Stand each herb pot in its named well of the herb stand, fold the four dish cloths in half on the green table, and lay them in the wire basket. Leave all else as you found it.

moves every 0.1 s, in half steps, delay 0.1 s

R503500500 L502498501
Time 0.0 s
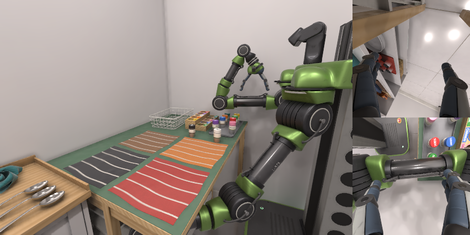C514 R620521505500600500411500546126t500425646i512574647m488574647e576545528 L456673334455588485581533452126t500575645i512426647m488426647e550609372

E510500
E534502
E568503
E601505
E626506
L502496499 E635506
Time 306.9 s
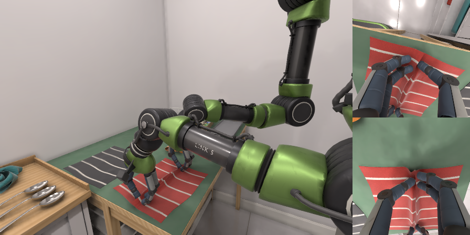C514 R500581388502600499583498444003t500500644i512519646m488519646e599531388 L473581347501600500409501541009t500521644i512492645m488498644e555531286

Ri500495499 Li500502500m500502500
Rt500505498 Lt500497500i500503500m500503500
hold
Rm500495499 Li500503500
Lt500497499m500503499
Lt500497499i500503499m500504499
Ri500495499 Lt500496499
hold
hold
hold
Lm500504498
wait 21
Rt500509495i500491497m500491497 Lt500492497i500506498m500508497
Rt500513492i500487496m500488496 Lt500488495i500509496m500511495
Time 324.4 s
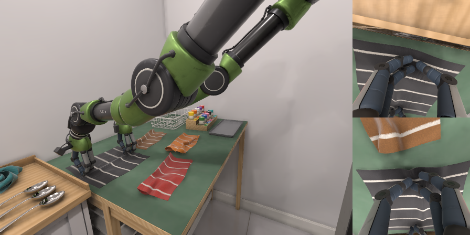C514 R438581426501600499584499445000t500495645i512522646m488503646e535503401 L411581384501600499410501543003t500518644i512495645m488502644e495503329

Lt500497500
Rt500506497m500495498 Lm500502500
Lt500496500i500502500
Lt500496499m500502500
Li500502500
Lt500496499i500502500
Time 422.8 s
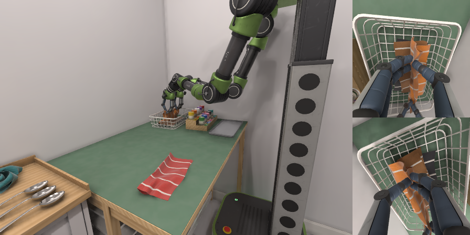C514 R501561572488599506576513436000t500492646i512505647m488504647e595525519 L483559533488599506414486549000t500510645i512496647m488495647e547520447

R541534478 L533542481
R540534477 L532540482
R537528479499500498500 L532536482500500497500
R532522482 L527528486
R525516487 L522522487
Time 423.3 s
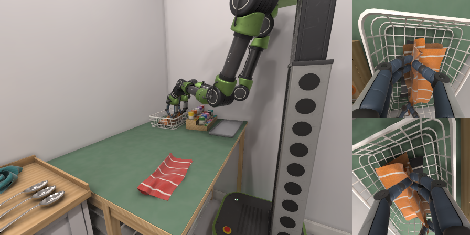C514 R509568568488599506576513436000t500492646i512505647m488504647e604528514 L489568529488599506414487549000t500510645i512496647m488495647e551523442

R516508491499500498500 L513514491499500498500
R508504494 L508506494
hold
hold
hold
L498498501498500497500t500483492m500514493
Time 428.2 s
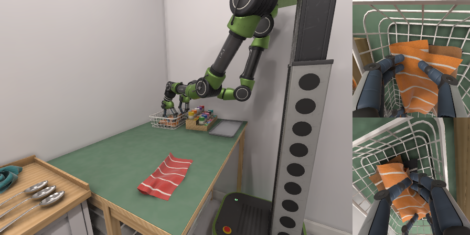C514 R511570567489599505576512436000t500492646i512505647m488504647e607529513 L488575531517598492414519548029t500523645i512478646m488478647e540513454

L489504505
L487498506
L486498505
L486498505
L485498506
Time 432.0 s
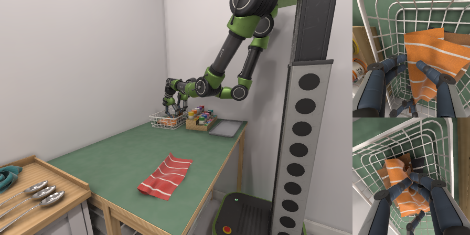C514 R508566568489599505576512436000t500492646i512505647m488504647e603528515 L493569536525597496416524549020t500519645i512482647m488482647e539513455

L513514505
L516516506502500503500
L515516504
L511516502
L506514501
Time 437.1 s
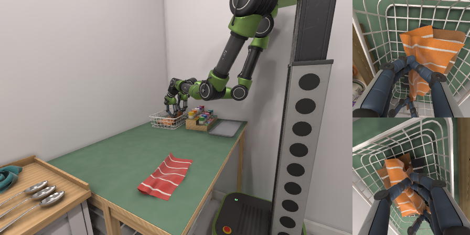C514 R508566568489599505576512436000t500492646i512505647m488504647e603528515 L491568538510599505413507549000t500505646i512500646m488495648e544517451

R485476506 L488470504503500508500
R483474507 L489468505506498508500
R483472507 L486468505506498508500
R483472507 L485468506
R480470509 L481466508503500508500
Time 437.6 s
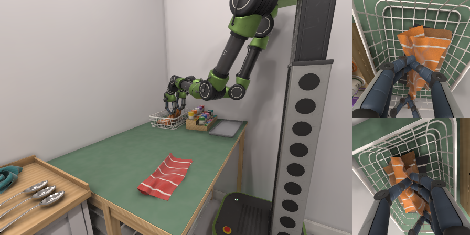C514 R505561570489599505576512436000t500492646i512505647m488504647e599527517 L488563539505600508413501549000t500505646i512500646m488495648e544517452

R480470509 L480464509502500506500
R478470511 L480466509502500506500
R478468511 L481466508503500505500
R477468509 L481466508503500505500
R477468509 L479466508503500505500
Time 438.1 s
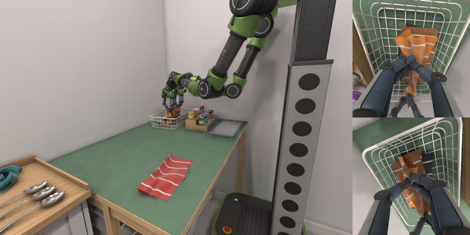C514 R500555572489599505576512436000t500492646i512505647m488504647e594524519 L484556541501600509413496549000t500505646i512500646m488495648e543515454

R477470509 L477466509
R476470512 L475468510502500503500
R476470512 L476470512
R476470512 L476470512
R475470510 L476472512
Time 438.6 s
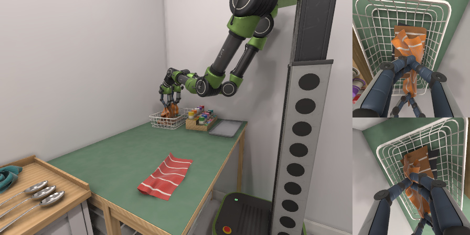C514 R494549575489599505576512436000t500492646i512505647m488504647e587521523 L478549544498599511413493548000t500505646i512500646m488495648e539511457

R477474509 L478472511
R481478508 L481478508
R489484505 L488486504
hold
R499496498
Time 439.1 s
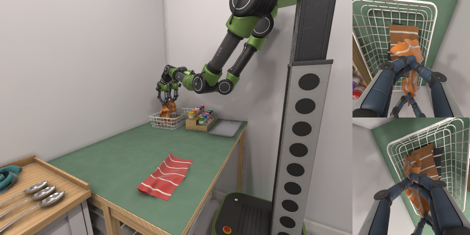C514 R490544577489599505576512436000t500492646i512505647m488504647e583518525 L474544546498599511413493548000t500505646i512500646m488495648e537508460

hold
hold
hold
hold
hold
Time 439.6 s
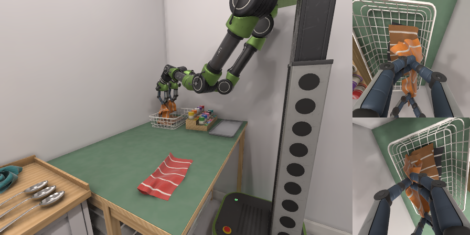C514 R490544578489599505576512436000t500492646i512505647m488504647e583518525 L474544546498599511413493548000t500505646i512500646m488495648e536508460

hold
hold
hold
hold
hold
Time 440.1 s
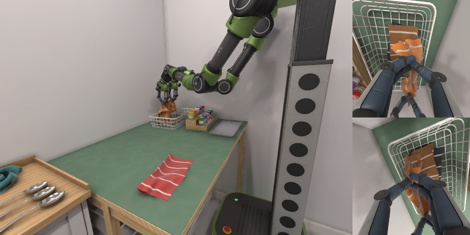C514 R490544578489599505576512436000t500492646i512505647m488504647e583518525 L474544546498599511413493548000t500505646i512500646m488495648e536508460

hold
hold
hold
hold
hold
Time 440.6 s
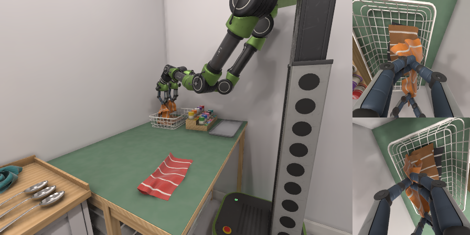C514 R490544578489599505576512436000t500492646i512505647m488504647e583518525 L474544546498599511413493548000t500505646i512500646m488495648e536508460

hold
hold
hold
hold
R495498496 L495498496
R488498496501500502500 L487498495501498502500
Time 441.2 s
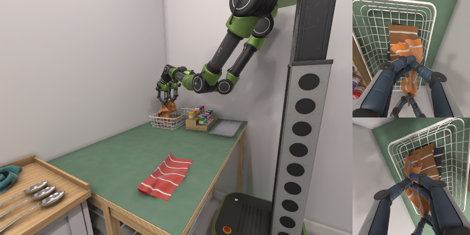C514 R490544578489599505576512436000t500492646i512505647m488504647e583518525 L474544546498599511413493548000t500505646i512500646m488495648e536508460

R478498496 L477498495
R472498495 L472500495502500503500
R471500494501500502500 L472500495501500504500
R473504492 L474502494502500506500
R479510495 L479508495
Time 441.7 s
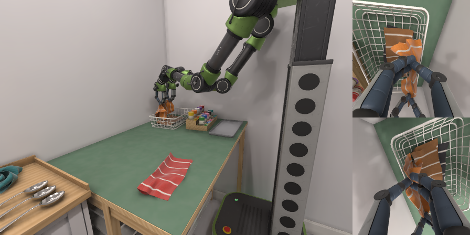C514 R485544577488599506576513436000t500492646i512505647m488504647e580517526 L469545546496599512413491548000t500505646i512500646m488495648e535507460

R488516496 L487516495501500502500
R496520498 L497522495500500497500
R502522496499500498500 L502522496
R507524495 L507524495498500497500
R511526495498500497500 L511526495498500497500
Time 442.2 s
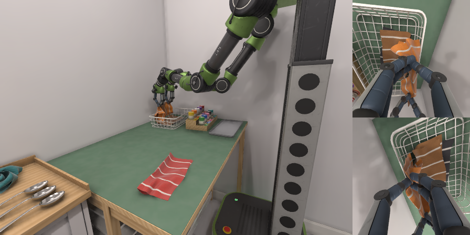C514 R483549577489599506576512436000t500492646i512505647m488504647e579516525 L467549545496599512413491548000t500505646i512500646m488495648e534507459

R515526494497500495500 L515526494497500495500
R520526493498500494500 L520526493498500494500
R523526494497500492500 L523526494498502494500
R524526493497500492500 L524526493497502492500
R524526493495500493500 L524526493495502493500
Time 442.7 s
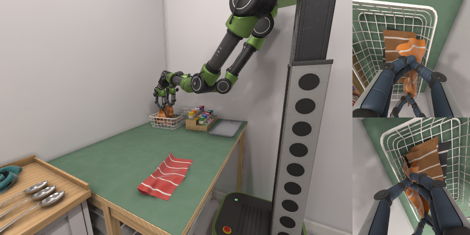C514 R486554576493600504576508436000t500492646i512505647m488504647e580517525 L470554544500599510413495548000t500505646i512500646m488495648e535508459

R523528491495500493500 L523528491495500493500
R524528493497500492500 L523528491497500492500
R524526493497500492500 L523526491497500492500
R524524493497500492500 L526526492497500492500
R524524493497500492500 L526524492495502493500
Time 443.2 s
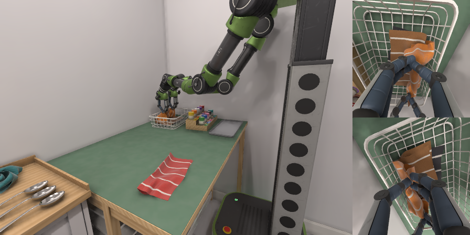C514 R491560574498600501576502436000t500492646i512505647m488504647e582518524 L475560543505600507413501549000t500504645i512500646m488496648e536509458

R526524492497500492500 L527524493497502492500
R527522490496500491500 L527522493497502492500
R527522490494500492500 L529522492496500491500
R527520490494500492500 L529520489496500491500
R529520492497500492500 L529520489496500491500
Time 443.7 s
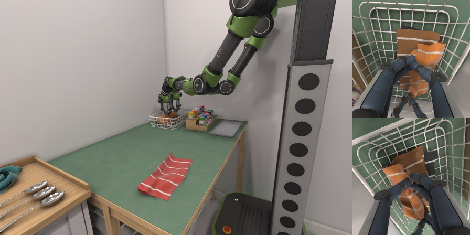C514 R497566573504600498576496436000t500492646i512505647m488504647e585520524 L481566542511599504413507549000t500504645i512500646m488496648e537510458

R530520491497500492500 L529520489496500491500
R530520491496500491500 L529520489494502492500
R529518489496500491500 L529520489494502492500
R527516490496500491500 L527516490497502492500
R527514490496500491500 L526514492497500492500
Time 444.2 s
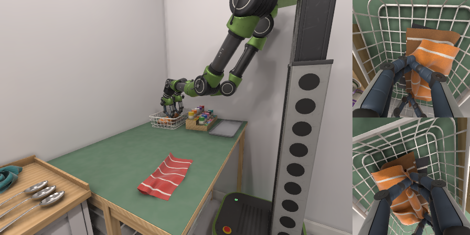C514 R503571571511599495576488436000t500492646i512505647m488504647e587521523 L487571540518598500414515550000t500504645i512500646m488496648e539511457

R526510492494500492500 L526510492497500492500
R526508492494500492500 L526508492496500491500
R526508492496500491500 L526508492496502491500
R526508492496500491500 L526508492496502491500
R523508491497500492500 L523508491494502492500
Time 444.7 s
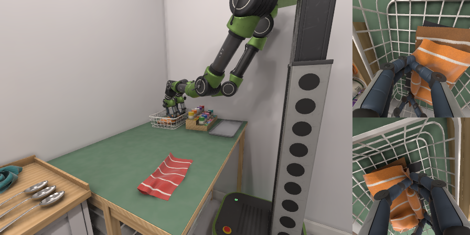C514 R508573570517598492575482436000t500492646i512505647m488504647e589522523 L492573538523597498416521549000t500504645i512500646m488496647e539512457

R521506492495500493500 L520506491495500493500
R514504492 Lt500483491
L509500496
hold
hold
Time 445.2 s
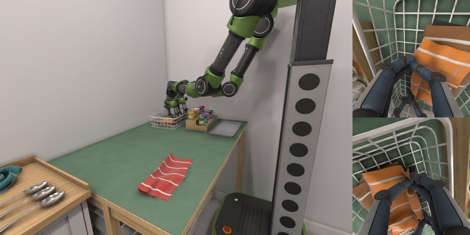C514 R511574568520597489574478437000t500492646i512505647m488504647e590522522 L496574537527596496417525549000t500504645i512500646m488496647e540512457

R502498499
hold
Lt500486492i500510494m500513493
L499498498t500498497i500498498m500502497
Lt500512500i500489500m500489499
L499496498501500502500t500515500i500483500m500489499
Lt500518501i500483501m500484499
L500496497t500510501m500490500
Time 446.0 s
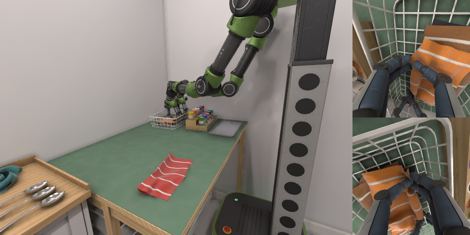C514 R512574569520597489574478437000t500492646i512505647m488504647e590522522 L495574537526596496416525549015t500517645i512486646m488486646e540512457

L500496497501500502500t500504501
L499496498m500498501
hold
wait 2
L500492497
L499486498
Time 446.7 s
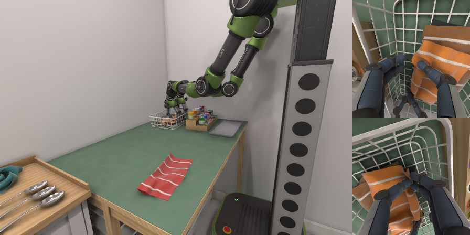C514 R512574569520597489574478437000t500492646i512505647m488504647e590522522 L495573538526597496416524549025t500521646i512480646m488480647e540512457

L498480497
L494478495501500502500
L491480491501500504500
L490484485499500508500
L487488482497500510500
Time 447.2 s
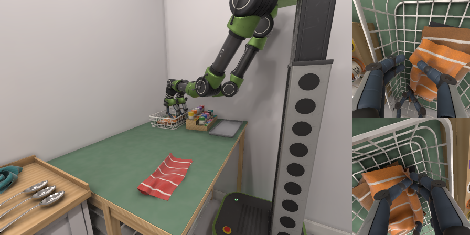C514 R512574569520597489574478437000t500492646i512505647m488504647e590522522 L494570537525597497416523549025t500521646i512480646m488480647e540512456

L485492479496500512500
L484494477498500514500
L484494477498500514500
L486496480498500511500
L488496484499500508500
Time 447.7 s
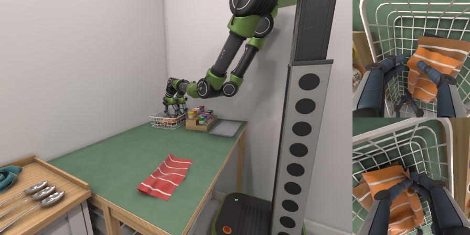C514 R512574569520597489574478437000t500492646i512505647m488504647e590522522 L491569533516599495414517549025t500521646i512480646m488480647e542515453

L493498490499500506500
hold
L500498497
hold
hold
hold
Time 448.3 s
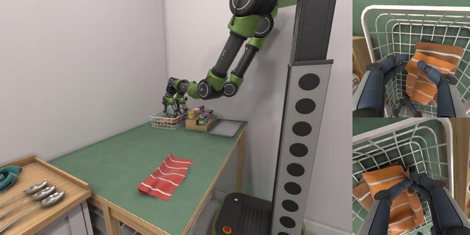C514 R512574569520597489574478437000t500492646i512505647m488504647e590522522 L489568531512599494414514549025t500521646i512480646m488480647e542516452

L500504497501500502500
L500510497502500503500
L500516497503500508500
L502520499504500509500
L500520500504500509500
L499518498505500507500
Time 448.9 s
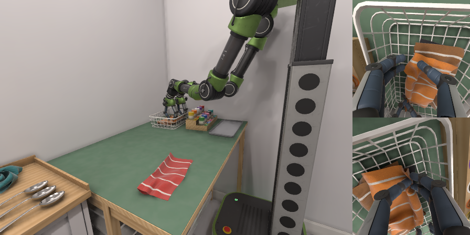C514 R511574569520597489574478437000t500492646i512505647m488504647e590522522 L489571531508600495413510549025t500521646i512480646m488480647e544517451

L499516498503500505500
L500516497
L500516497
L500514497501498502500
L502512499
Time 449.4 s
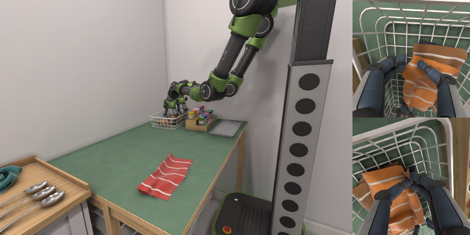C514 R512574569520597489574478437000t500492646i512505647m488504647e590522522 L488575531506600497413506549025t500521646i512480646m488480647e545518450

L500510500501500502500
L502508499501500502500
hold
hold
hold
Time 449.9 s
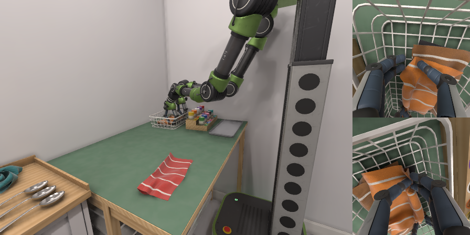C514 R512574569520597489574478437000t500492646i512505647m488504647e590522522 L488577532505600498413505548025t500521646i512480646m488480647e545518449

hold
L499498498t500494500i500505500m500505500
L499498498501500502500
L497498500502500503500t500494500m500505500
Lt500494500i500505500m500506500
L500498500502500503500t500494500i500505500m500505500
L500498500502500503500t500494500m500506500
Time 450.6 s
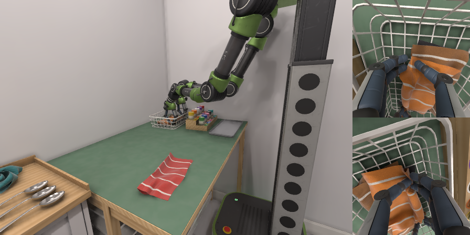C514 R512574569520597489574478437000t500492646i512505647m488504647e590522522 L488577532504600499413504548013t500515646i512485646m488485647e545518449

L499500498501500504500t500494500i500505500m500506500
L499500498501500504500t500494500i500505500m500506500
L499500498502500503500t500494499i500505500m500506499
L500498500502500503500t500494499i500505500m500506499
L500498500i500506500m500507499
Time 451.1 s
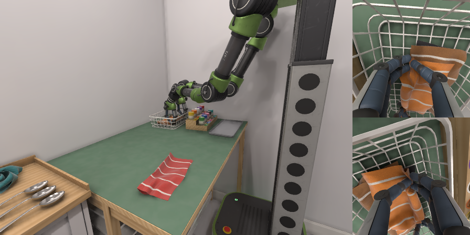C514 R512574569520597489574478437000t500492646i512505647m488504647e590522522 L487577532501600499413501549000t500507646i512491647m488492647e546519449

Lt500498499
Li500507499m500503499
Lt500492496i500505497m500506497
Lt500485493i500509495m500511495
Lt500479490i500513493m500515493
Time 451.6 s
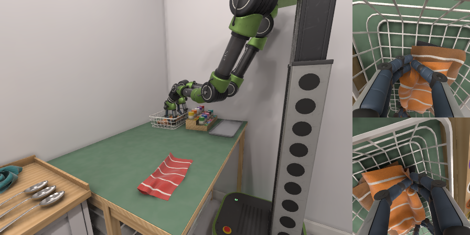C514 R512574569520597489574478437000t500492646i512505647m488504647e590522522 L487577532500600500413500549000t500507647i512495647m488494648e546519448

Lt500479489i500515493m500516492
Li500514493
hold
R499496498 L500496497
R497494500 L500492497
R496490501 L499486498
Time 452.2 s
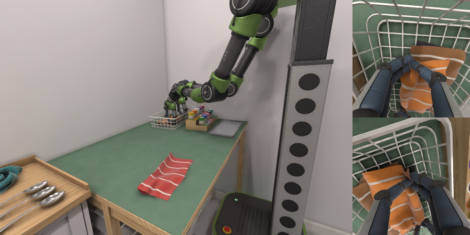C514 R511574569520597489574478437000t500492646i512505647m488504647e590522522 L487577532500600500413500549000t500506646i512495647m488494648e546519448

R496488501 L498482497
R496488501502500503500 L498480497
R496488501503500505500 L498480497501500502500
R496486501506500508500 L498480497
R494484502506500513500 L497478495502500503500
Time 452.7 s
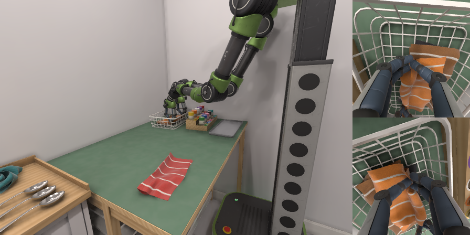C514 R510572569518598491575480436000t500492646i512505647m488504647e589522522 L487573532499600500413499549000t500506646i512495647m488494648e546519448

R492482503508500514500 L495478496
R491482501509500516500 L495476496502500503500
R493484500508500514500 L495478496
R494488499505500511500 L497482495502500503500
R497492500503500508500 L498488497
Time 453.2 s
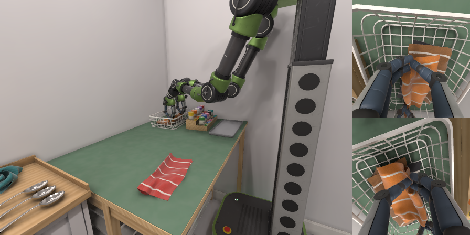C514 R508569570508600496576491436000t500492646i512505647m488504647e592524521 L485569532498600502413497549000t500506646i512495647m488494648e546519448

hold
hold
hold
R500498500 L500496497
R497492500501500502500 L499492498
R493486500503500505500 L496486498
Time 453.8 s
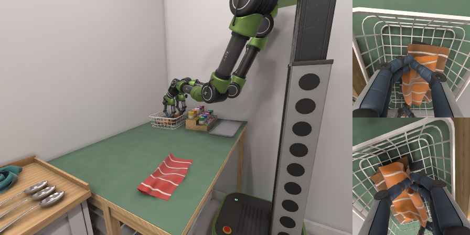C514 R508568570506600497576493436000t500492646i512505647m488504647e593524520 L485568532497600502413496549000t500506646i512495647m488494648e546519447

R490478500505500507500 L492478499500500503500
R488474501506500508500 L488474496501500504500
R487470502504500509500 L488472496
R485470503504500509500 L488472496502500503500
R485470503504500509500 L486470498
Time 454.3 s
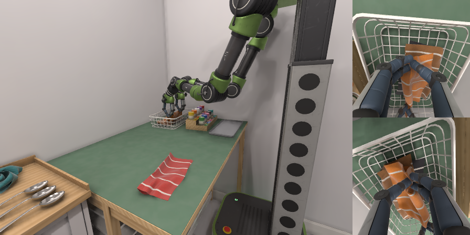C514 R505564571501600499576499436000t500492645i512505647m488504647e593524520 L483564531495600502413495549000t500506646i512495647m488494648e545519448

R483472504506500508500 L484470499502500503500
R482470503505500507500 L486470500
R481470504503500505500 L484472502
R481470504502500506500 L482470503
R480470507502500506500 L482470503
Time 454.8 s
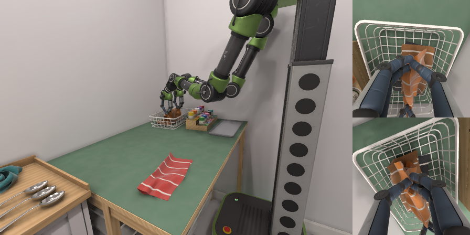C514 R501558572496600502576504436000t500492645i512505647m488504647e592524520 L480559532494600503413493548000t500506646i512495647m488494648e544518448

R482472505502500506500 L482470503
R482470505503500505500 L482472503
R481472504503500505500 L481470504
R479470505503500505500 L481472504
R479472505 L481472504
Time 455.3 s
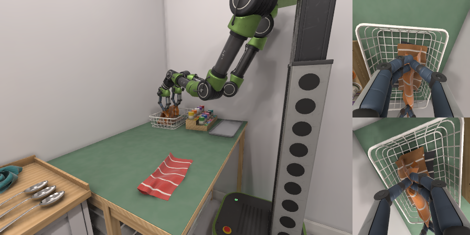C514 R497553574492600504576508436000t500492645i512505647m488504647e589522522 L476553533494600503413493548000t500506646i512495647m488494648e541516451

R480474507 L481474504
R479476508 L480474507
R479476508 L480476507
R479476508 L479476508
R480476509 L479476508
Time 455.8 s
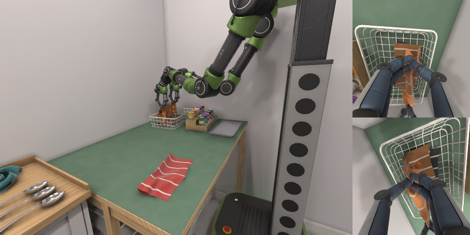C514 R492548575491599505576510436000t500492645i512505647m488504647e585520524 L471548534494600503413493549000t500506646i512495647m488494648e538513454

R483478507 L480480507
R485480506 L485482506
hold
L497492500
hold
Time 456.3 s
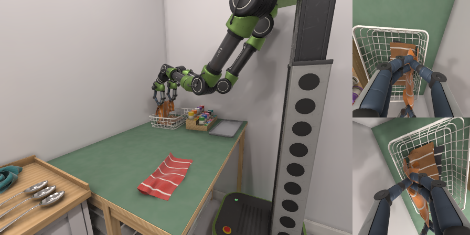C514 R488544577491599505576510436000t500492645i512505647m488504647e580517526 L467544536494600503413493548000t500506646i512495647m488494648e535510457

hold
hold
hold
hold
hold
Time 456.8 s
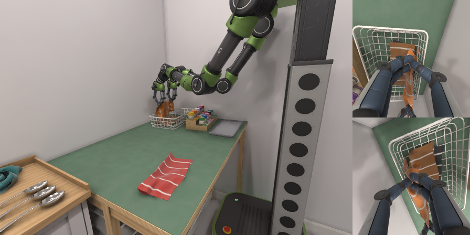C514 R488543577491599505576510436000t500492645i512505647m488504647e580517526 L467543536494600503413493548000t500506646i512495647m488494648e535510457

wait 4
R498502501 L500500497
R492506503 L502504499
R489512505 L500506500
R487514506 L500506500
R487516506 L502506499
R489516505 L502508499
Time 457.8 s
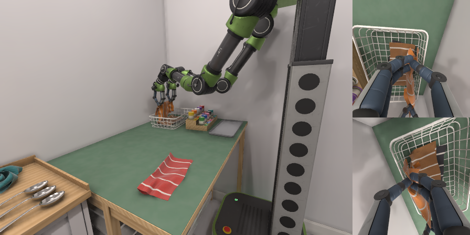C514 R487545578491599505576510436000t500492645i512505647m488504647e579516526 L467545536493600503413493548000t500506646i512495647m488494648e535510457

R491518504 L503512498
R495520503 L505516497499500498500
R498524501 L507520495
R503526500500500500500 L508524497
R504528499499500498500 L509526496
